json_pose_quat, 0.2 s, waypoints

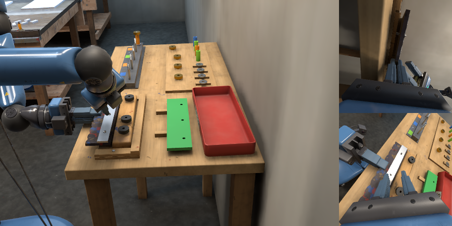R 494 125 77, -26 62 -74, 51 74 44, 33. L 441 139 30, 93 36 -1, 1 1 100, 6. Base. Camera 928 -584 492, -31 82 -48, 94 33 -4
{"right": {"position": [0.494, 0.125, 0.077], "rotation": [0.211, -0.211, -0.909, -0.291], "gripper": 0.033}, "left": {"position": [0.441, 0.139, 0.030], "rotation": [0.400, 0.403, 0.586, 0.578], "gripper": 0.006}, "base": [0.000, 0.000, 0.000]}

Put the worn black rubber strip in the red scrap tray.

{"right": {"position": [0.489, 0.125, 0.074], "rotation": [0.294, -0.398, -0.828, -0.265]}, "left": {"rotation": [0.401, 0.402, 0.585, 0.579], "gripper": 0.000}}
